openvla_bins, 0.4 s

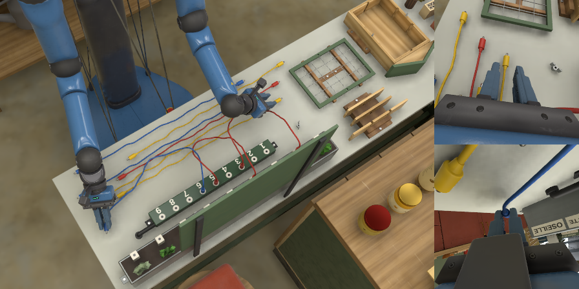R -352 252 1582, 13 92 37, 99 -13 -4, 13. L 182 -153 1759, 60 -14 79, 55 78 -28, 26. Base. Camera 1620, 6 -37 -93

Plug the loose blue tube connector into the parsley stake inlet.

125 96 111 153 178 116 0 128 128 128 128 128 128 69 128 128 128
